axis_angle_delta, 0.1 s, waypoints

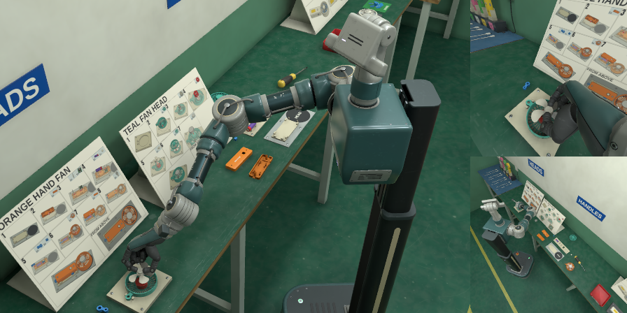R 656 205 55, 9 46 -88, 98 -21 -1, 5, tips 18 32 106, 18 60 108, 7 45 63, -10 43 56, -22 42 51. Base. Camera 419 1184 1337, -2 -75 -66, -100 3 0

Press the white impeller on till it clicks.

position: 0.4 0.7 -1.5; rotation: 0.13 -0.62 0.78 0.3; gripper: 0.0; thumb: 0.0 0.7 -0.4; index: 0.2 -1.0 -0.5; middle: 0.0 0.0 0.0; ring: 0.0 0.0 0.0; little: 0.1 -0.1 0.1
base: 0.0 0.0 0.0
